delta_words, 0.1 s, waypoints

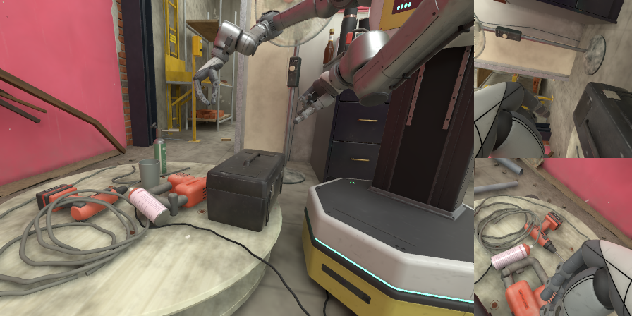R -96 22 818, 23 97 -8, -97 23 -1, 3, tips 17 41 134, 25 60 135, 6 60 135, -11 61 131. L 191 50 666, -60 74 31, -27 17 -95, 74, tips 9 10 133, 16 -112 134, 6 -47 81, -11 -43 71. Camera 579, 1 27 96, 100 -4 0

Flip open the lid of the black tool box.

R down 40 close 1t500500500i500499500m500500500r500500500 L down 40 tipaway 0 close 1t500500500i500500501m500500500r500500500
